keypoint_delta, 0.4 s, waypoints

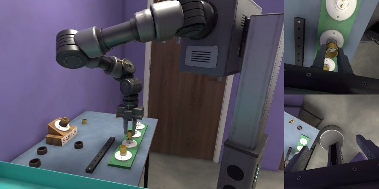R 188 -31 1231, 0 100 0, 84 0 53, 110. L -39 377 741, 0 100 -1, 98 0 -20, 25. Camera 453, 1 26 97, 100 -4 0

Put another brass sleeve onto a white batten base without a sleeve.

R500500500 L500502500475501505525500496
